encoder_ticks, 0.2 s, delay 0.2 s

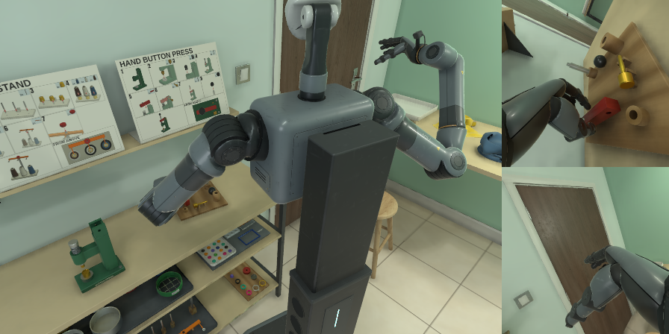R joints -36 38 82 121 -78 62 -143, 316 -502 637, 78 46 -42, 59 -75 29, 96, tips 17 -13 122, 29 106 123, 6 107 125, -18 107 121. L joints 17 41 -42 79 64 -15 -57, 621 239 47, 51 9 -86, -46 87 -19, 15, tips 17 -24 124, 25 -68 125, 6 -44 75, -13 -40 67. Torso joints 808. Base. Camera -571 483 946, 75 -38 -54, -46 -89 -1
1635,2484,2984,3429,1157,2752,417,96,17,-13,122,29,106,123,6,107,125,-18,107,121,2246,2517,1571,2945,2776,1874,1397,15,17,-24,124,25,-68,125,6,-44,75,-13,-40,67,808,0,0,2048

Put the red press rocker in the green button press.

1635,2484,2984,3429,1157,2752,417,96,17,-13,122,29,106,124,6,107,125,-18,107,121,2267,2515,1549,2915,2823,1889,1363,15,17,-25,124,25,-68,125,6,-44,75,-13,-40,67,808,0,0,2048
